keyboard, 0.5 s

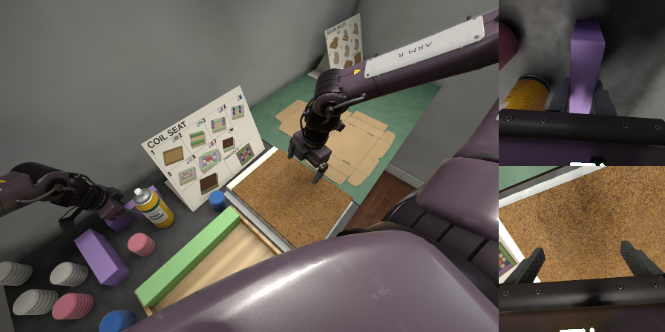R 176 517 373, 0 100 -1, 54 0 -84, 110. L -415 631 275, 17 97 18, -73 0 68, 31. Base. Head -25 54. Camera 691, 0 81 59, 100 0 0

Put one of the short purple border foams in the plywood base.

L> r34 x6
